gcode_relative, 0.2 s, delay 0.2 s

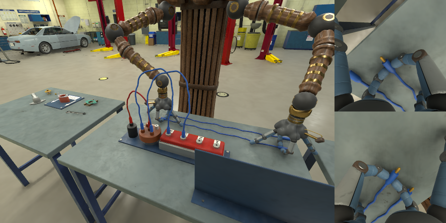R 507 -97 0, 0 0 -100, -97 23 0, 14, tips 0 -17 162, 147 0 157, 0 17 162, -144 0 160. L 541 597 0, 0 0 -100, 99 11 0, 13, tips 0 16 163, 142 0 161, 0 -17 163, -144 0 160. Base. Camera 1316 283 592, -79 -34 -51, -39 92 -2

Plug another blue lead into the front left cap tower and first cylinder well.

T1 G91 G1 X-0.5 Y0.2 Z4.3 A-0.3 B0.0 C-0.8 S0.0
T1 M100 (thumb) 0.0 4.6 -3.6
T1 M100 (index) -6.0 0.0 5.5
T1 M100 (middle) -0.1 -5.9 -5.3
T1 M100 (ring) 3.6 0.0 3.0
T2 G91 G1 X-0.3 Y0.0 Z3.7 A0.0 B-0.2 C0.9 S0.0
T2 M100 (thumb) 0.0 -4.5 -3.0
T2 M100 (index) -4.6 0.0 2.8
T2 M100 (middle) 0.0 5.8 -4.1
T2 M100 (ring) 4.2 0.3 3.3
